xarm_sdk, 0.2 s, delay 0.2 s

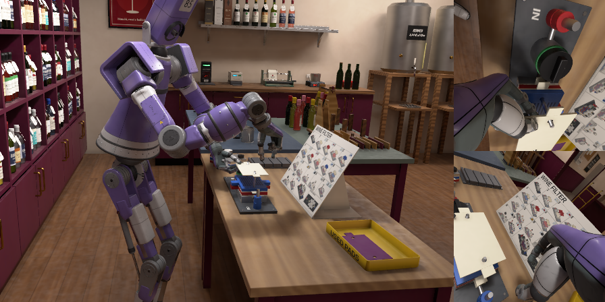R 522 -127 213, 0 0 -100, 52 86 0, 27, tips 15 18 124, 15 76 125, 7 43 74, -10 40 66. L 377 35 121, 92 -39 -1, 5 8 100, 0, tips 15 -40 124, 24 -53 126, 7 -54 125, -10 -43 56. Base. Camera 772 -1634 618, -25 94 -25, 96 27 4
right.set_servo_cartesian([522.3, -127.5, 212.6, -179.9, 0.1, 149.0])
right.set_gripper_position(239)
right.move_thumb(15.2, 17.8, 124.2)
right.move_index(15.1, 76.1, 125.3)
right.move_middle(6.6, 43.5, 73.6)
right.move_ring(-9.7, 40.5, 65.7)
left.set_servo_cartesian([376.5, 34.5, 120.9, 90.9, 5.2, 67.3])
left.set_gripper_position(0)
left.move_thumb(15.4, -39.9, 124.0)
left.move_index(23.7, -52.5, 125.5)
left.move_middle(6.7, -54.3, 125.1)
left.move_ring(-10.1, -42.9, 56.3)
base.move(0.0, 0.0, 0.0)

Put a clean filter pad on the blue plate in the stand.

right.set_gripper_position(241)
right.move_thumb(15.3, 17.7, 124.3)
right.move_index(15.1, 75.8, 125.3)
right.move_middle(6.6, 43.5, 73.7)
right.move_ring(-9.7, 40.5, 65.8)
left.set_servo_cartesian([376.5, 34.5, 109.9, 94.6, 5.2, 67.7])
left.move_thumb(19.0, -56.0, 118.0)
left.move_index(21.5, -43.4, 121.8)
left.move_middle(6.1, -47.6, 121.6)
left.move_ring(-10.0, -42.1, 56.8)
base.move(0.0, -0.2, 0.0)
